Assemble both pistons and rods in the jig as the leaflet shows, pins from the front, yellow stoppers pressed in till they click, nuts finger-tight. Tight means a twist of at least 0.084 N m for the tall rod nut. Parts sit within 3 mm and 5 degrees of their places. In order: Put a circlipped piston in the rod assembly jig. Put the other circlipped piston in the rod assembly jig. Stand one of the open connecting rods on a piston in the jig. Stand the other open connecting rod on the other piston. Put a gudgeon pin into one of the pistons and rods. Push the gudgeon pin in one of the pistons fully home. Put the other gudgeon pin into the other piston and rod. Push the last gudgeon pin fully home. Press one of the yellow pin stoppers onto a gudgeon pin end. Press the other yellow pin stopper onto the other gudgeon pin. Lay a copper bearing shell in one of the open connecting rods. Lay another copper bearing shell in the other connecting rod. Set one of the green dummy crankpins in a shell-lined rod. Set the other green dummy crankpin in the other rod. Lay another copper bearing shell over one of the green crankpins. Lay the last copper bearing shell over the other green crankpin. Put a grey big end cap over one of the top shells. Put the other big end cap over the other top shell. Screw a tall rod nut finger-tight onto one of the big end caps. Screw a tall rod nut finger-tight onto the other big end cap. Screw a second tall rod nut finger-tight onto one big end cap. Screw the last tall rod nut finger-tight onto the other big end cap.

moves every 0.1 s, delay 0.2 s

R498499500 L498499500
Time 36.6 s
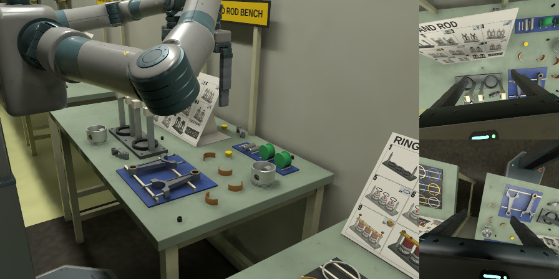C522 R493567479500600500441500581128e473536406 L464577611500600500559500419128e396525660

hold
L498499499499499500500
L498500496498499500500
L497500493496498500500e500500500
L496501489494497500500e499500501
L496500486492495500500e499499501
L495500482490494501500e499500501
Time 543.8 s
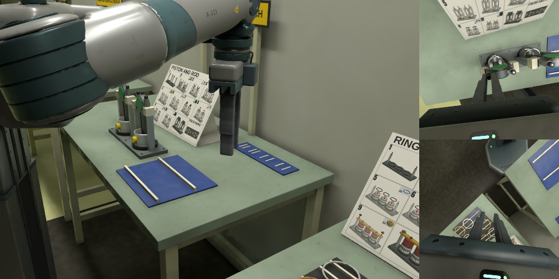C522 R503572410500600500531500595026e449520346 L404593636500600500540500408012e318525641

L498499499500576500500e500508501
L498499499500576500500e500507501
L498499500500576500500e500507501
L498499500500577500500
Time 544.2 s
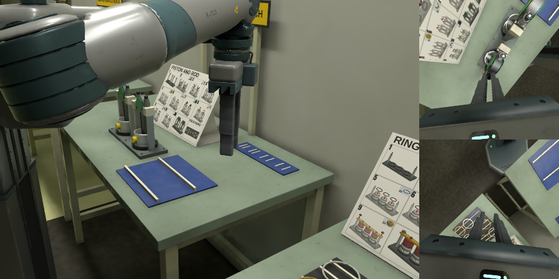C522 R503572410500600500531500595026e449520346 L403594636500600500453500412012e318528641

L498499500500577500500e500507501
L499499500500577500500e501509502
L499499500500576499500
L499499500500576499500e502509501
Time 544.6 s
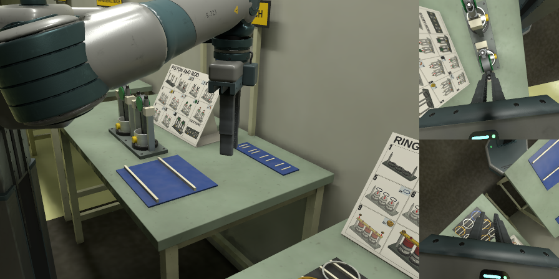C522 R503572410500600500531500595026e449520346 L403594635500600500404500473012e318530641

L499499500500576500500
L499499500500576500500e500508501
L499499500500576500500
L499499500500563499500e501508500
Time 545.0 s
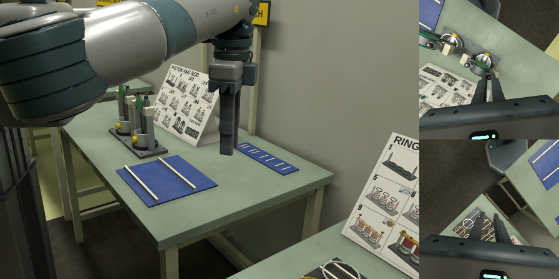C522 R503572410500600500531500595026e449519346 L403594636500600500414500551012e319532641

L499499500500541499500
hold
L499499499
L499499499500503500500
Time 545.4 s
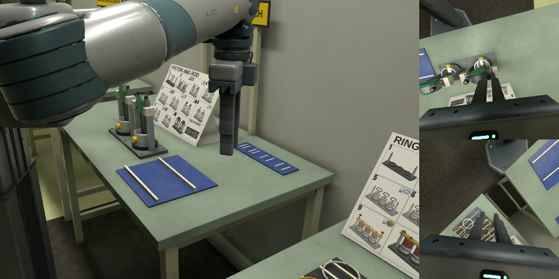C522 R503572410500600500531500595026e449520346 L403594636500600500460500591012e319533641

hold
hold
hold
hold
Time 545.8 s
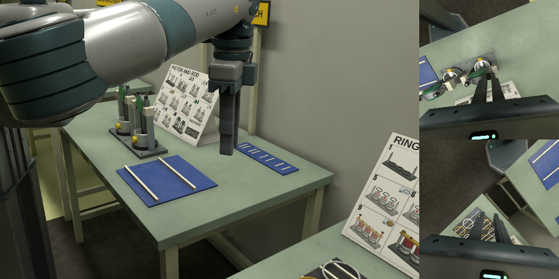C522 R503572410500600500531500595026e449520346 L403594636500600500463500593012e319533641

hold
hold
L499500500499500500515
L499500500499500500509
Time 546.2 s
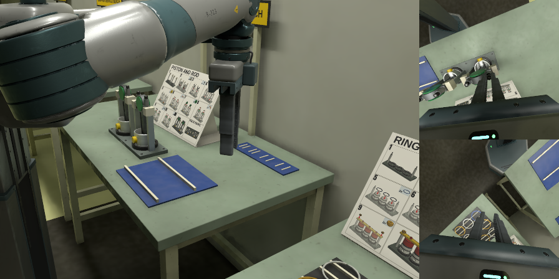C522 R503572410500600500531500595026e449520346 L403594636500600500464500593012e319533641

hold
L499499499
hold
L499499499500485500500
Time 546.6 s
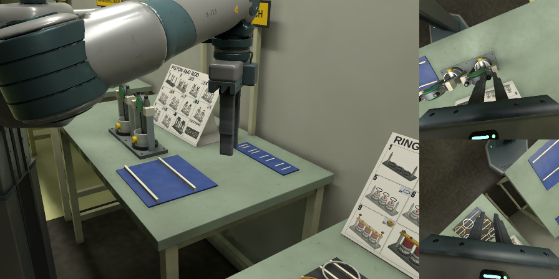C522 R503572410500600500531500595026e449520346 L403594636500600499464500593021e319533641

L499499500500463500500e500496500
L499499500500442500500e500496500
L499499500500429500500
L499499500500424500500e501495500
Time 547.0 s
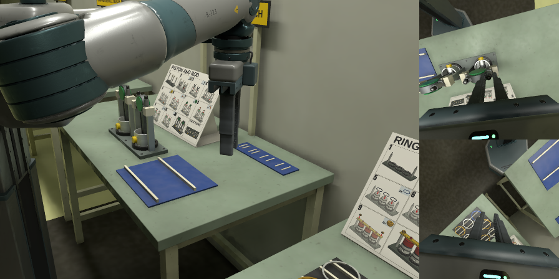C522 R503572410500600500531500595026e449520346 L403594636500600499446500584021e319533641

L499500500500422500500
L499500500500422500500e502495500
L499500499500421500500
L499499499500421500500e502495500
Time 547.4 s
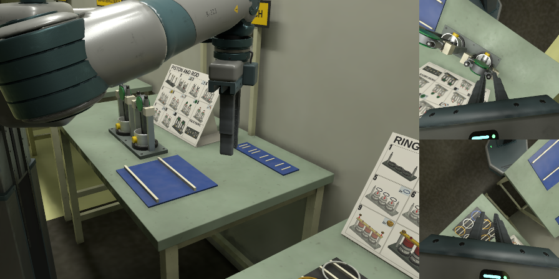C522 R503572410500600500531500595026e449519346 L403594636500600499402500521021e318531641

L499499499500421500500
L499499500500421500500e502495500
L499500500500421501500
L499499500500421500500e502494500
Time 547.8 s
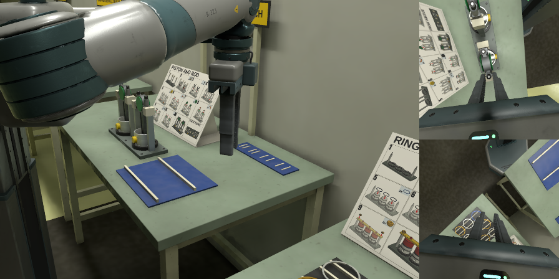C522 R503572410500600500531500595026e449519346 L403594636500600500418500442021e318529641

L500499500500421500500e503495501
L499499500500421500500
L499499499500421500500e500492500
L499500500500422500500e500493500
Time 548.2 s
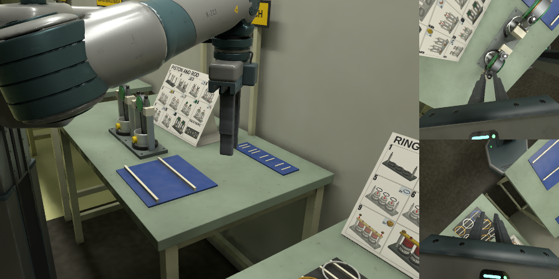C522 R503572410500600500531500595026e449520346 L403594636500600500488500401021e318527641

L499500499500422500500
L499499500500421500500e500493500
L499499500500421500500e500493500
L499499500500421500500
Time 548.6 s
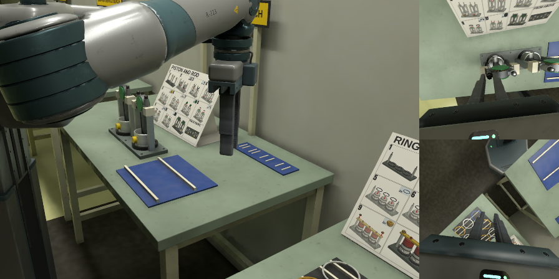C522 R503572410500600500531500595026e449520346 L403594636500600500565500424021e318525641

L499500500500421500500e500493500
L499499499500421500500e500493500
L499499499500421499500e501495499
L499499499500421499500
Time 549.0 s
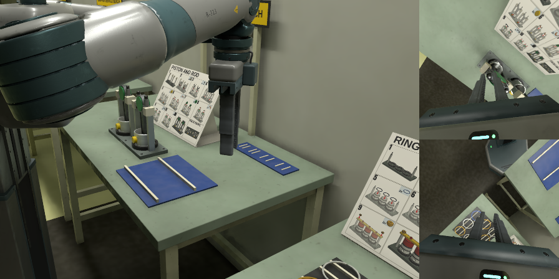C522 R503572410500600500531500595026e449520346 L403594636500600500600500507021e319522641

L499500500500432499500e501496499
L499500500500453500500
hold
hold
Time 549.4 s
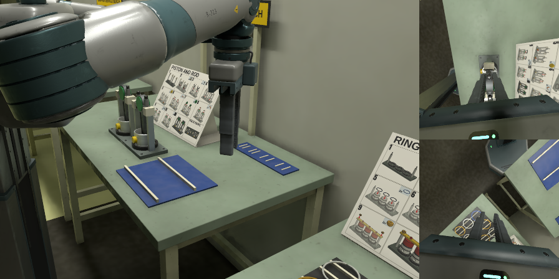C522 R503572410500600500531500595026e449520346 L403594636500600500569500573021e319520640

hold
hold
hold
L499499499500500499479
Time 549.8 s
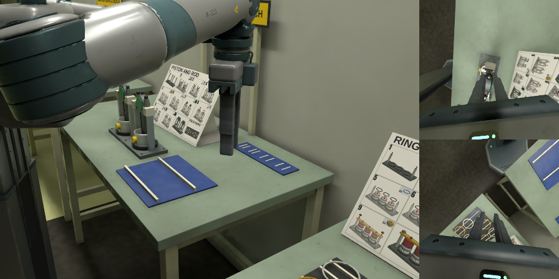C522 R503572410500600500531500595026e449520346 L403594636500600500562500578021e319520640

hold
hold
hold
L499499500500510500500
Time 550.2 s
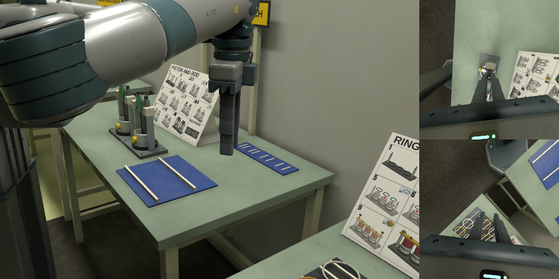C522 R503572410500600500531500595026e449520346 L403594636500600500562500578012e319520640

L499499500500531500500e502502501
L499499500500553500500
L499499500500567500500e499506501
L499499500500573500500e499507501
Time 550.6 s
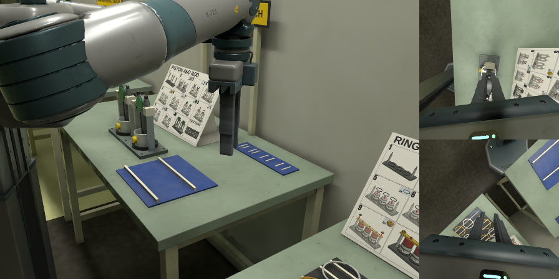C522 R503572410500600500531500595026e449520346 L403594636500600500574500568012e319520640

L499499499500575500500e501511502
L499499499500576500500
L499499499500576500500e502509502
L499499499500576500500
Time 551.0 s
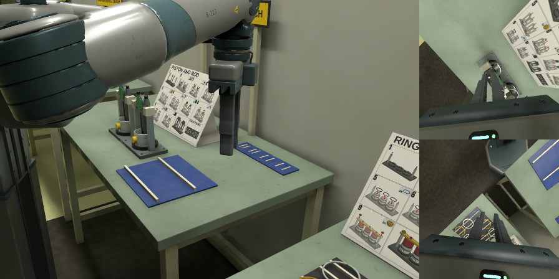C522 R503572410500600500531500595026e449520346 L403594636500600500600500499012e319522640

L499499500500576500500e499507501
L499499500500577500500e499507501
L499499500500577500500
L499499499500577500500e499507501
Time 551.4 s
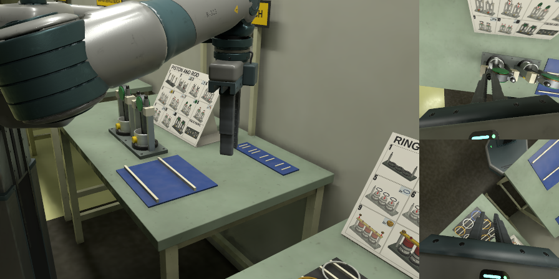C522 R503572410500600500531500595026e449520346 L403594636500600500561500421012e319524641

L499499499500576500500e499507501
L499499499500576500500e501510502
L499499500500576500500
L499499500500577500500e499507501
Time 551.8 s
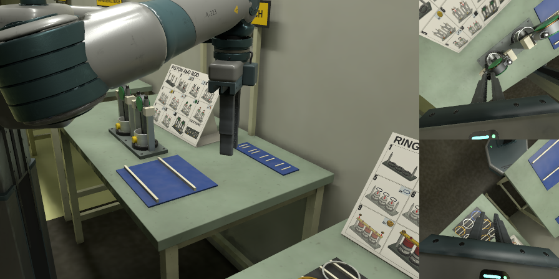C522 R503572410500600500531500595026e449520346 L403594636500600500495500400012e319526641

L499499500500577500500
L499499500500577499500e501510500
L499499500500576500500
L499499500500576499500e501510500
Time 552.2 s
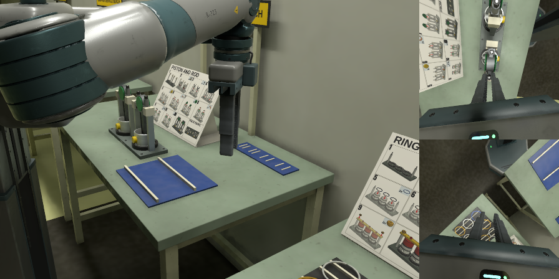C522 R503573410500600500531500595026e449520346 L404594636500600500424500435012e319528641

L499499500500576500500
L499499500500577499500e501509500
L499499500500577500500
L499499500500577500500e501508501
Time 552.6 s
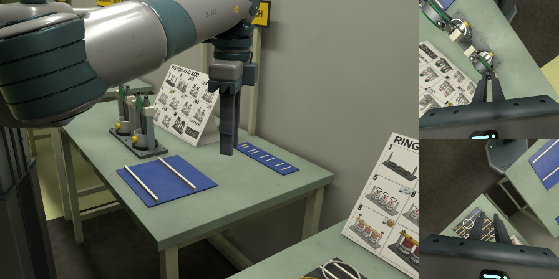C522 R503572410500600500531500595026e449520346 L403594636500600500400500509012e319530641

L499499500500576500500
L499499500500566499500e499507499
L499499500500545499500
hold
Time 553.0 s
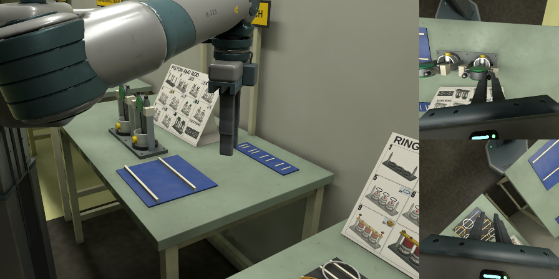C522 R503572410500600500531500595026e449520346 L403594636500600500445500583012e319532641

L499499499500510500500
hold
hold
hold
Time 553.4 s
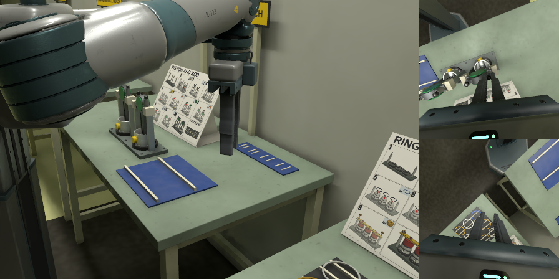C522 R503572410500600500531500595026e449520346 L403594636500600500463500593012e319533641

L499499500
hold
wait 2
L499499500500500500515
L499499500500500500509
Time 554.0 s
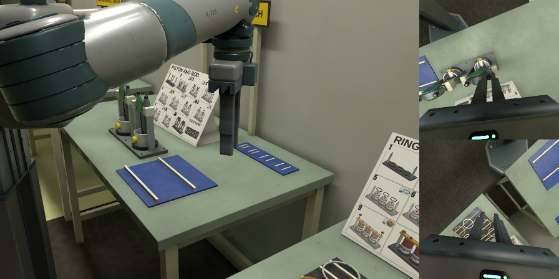C522 R503572410500600500531500595026e449520346 L403594636500600500463500593012e319533641

hold
hold
hold
L499500499500486500500
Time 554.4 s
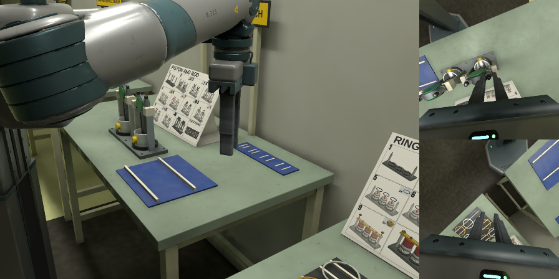C522 R503572410500600500531500595026e449520346 L403594636500600500463500593021e319533641

L499499499500463500500e501499501
L499499499500442500500
L499499500500429499500e500497499
L499500500500424499500
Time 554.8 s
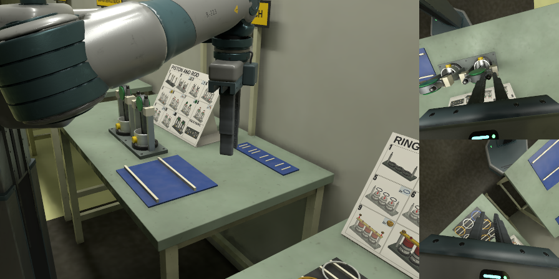C522 R503572410500600500531500595026e449520346 L403594636500600500439500579021e319532642

L499500500500422500500e500495500
L499499500500421500500
L499499499500421500500e500494500
L499499500500421500500e501495500
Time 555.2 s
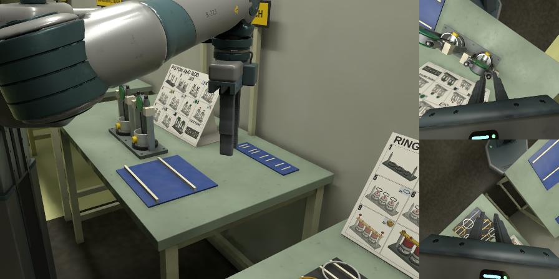C522 R503572410500600500531500595026e449520346 L403594636500600500401500511021e319530641

L499499499500421500500
L499499500500421500500e500494500
L499499500500421500500e500493500
L499500499500422500500e500494500
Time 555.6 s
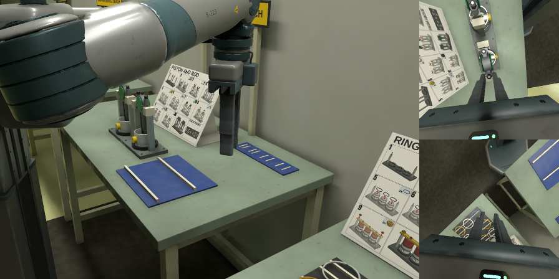C522 R503572410500600500531500595026e449520346 L403594636500600500419500442021e318529641

L499499499500422500500e500493500
L499500499499421500500e501494500
L499499500499421500500e501494500
L499499500500421500500e502494501
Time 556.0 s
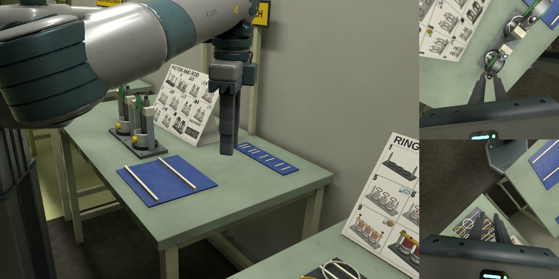C522 R503572410500600500531500595026e450520346 L404594636500600500498500400021e318526641

L498500500500421500500
L499500499500421500500e501493500
L499500499500421500500e500494500
L499499500500421500500
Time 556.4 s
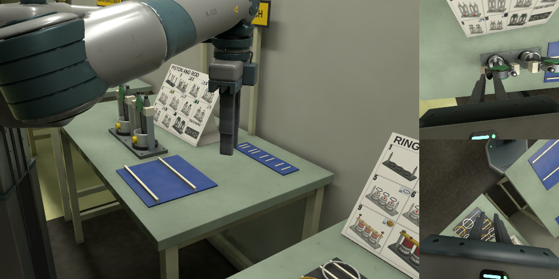C522 R503572410500600500531500595026e449520346 L403594636500600500573500431021e319524641

L499499500500421500500e501494500
L499499500500421500500
L499499500500421499500e501496499
L499499499500421500500
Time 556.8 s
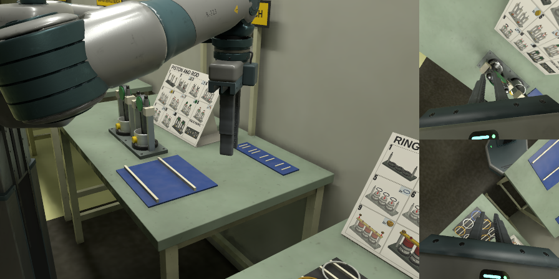C522 R503572410500600500531500595026e449520346 L403594636500600500600500497021e319522641

L499499499500432500500e500495500
L499499499500454500500
L499500500500475499500
hold
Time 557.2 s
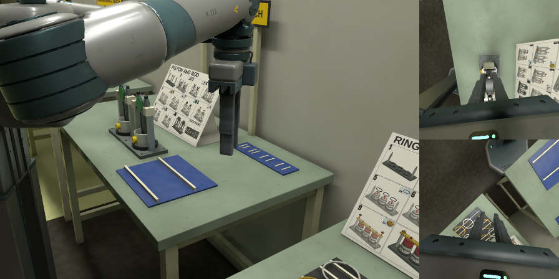C522 R503572410500600500531500595026e449520346 L403594636500600500569500572021e319520640

hold
hold
hold
L499499499500500500479
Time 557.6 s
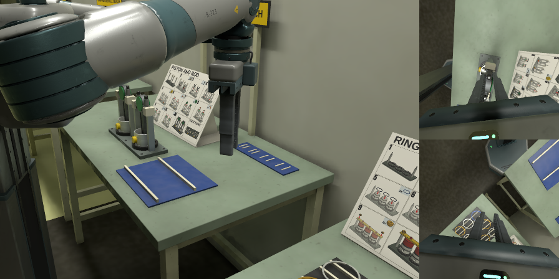C522 R503572410500600500531500595026e449520346 L403594636500600500562500578021e319520640

hold
hold
hold
L499499500500511500500
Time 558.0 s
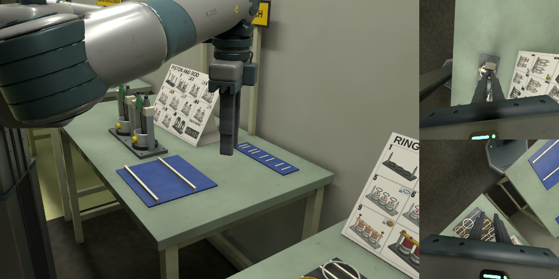C522 R503572410500600500531500595026e449520346 L403594636500600500562500578012e318520640

L499499500500532500500e500503501
L499499500500553500500
L499499500500566500500e502508502
L499499500500572500500
L499499499500575500500e500509502
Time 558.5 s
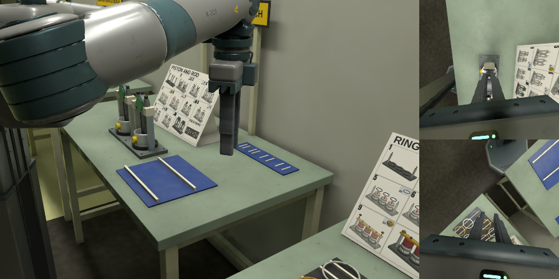C522 R503572410500600500531500595026e449520346 L403594636500600500584500554012e319521640

L499499499500576500500
L499499499500577500500e500508502
L499499500500577500500
L499499500500577499500e499509500
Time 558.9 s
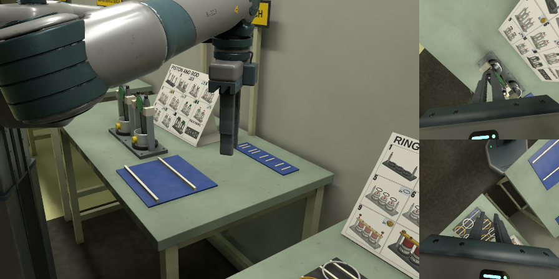C522 R503572410500600500531500595026e449520346 L403594636500600500599500489012e319522640

L499499500500576499500
L499499499500576499500e500511501
L499499499500576500500
L499499499500576500500e500508502
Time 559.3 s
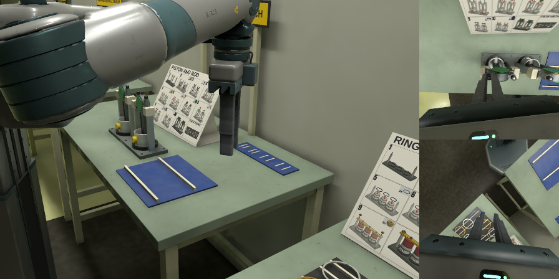C522 R503572410500600500531500595026e449520346 L403594636500600500552500415012e319525641

L498499500500577500500
L499499500500577499500e500509500
L499499500500577499500
L499499500500576499500e499509500
